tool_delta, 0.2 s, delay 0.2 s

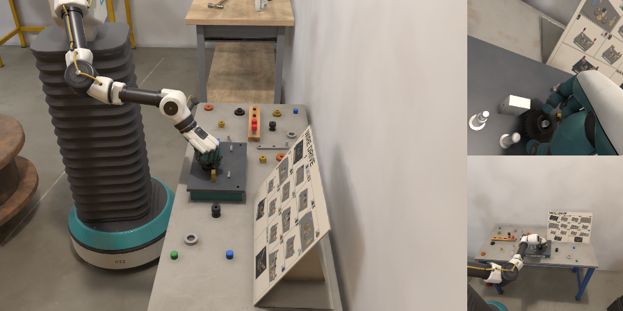R -83 815 1134, 0 100 0, 91 0 -42, 23, tips 15 20 124, 15 72 125, 6 45 63, -10 43 56, -22 41 51. Base. Camera 1696, 0 57 82, 100 0 0

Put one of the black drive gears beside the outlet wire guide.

R500500510500500500485t501514497i502486497m500499500r500499500l500500500
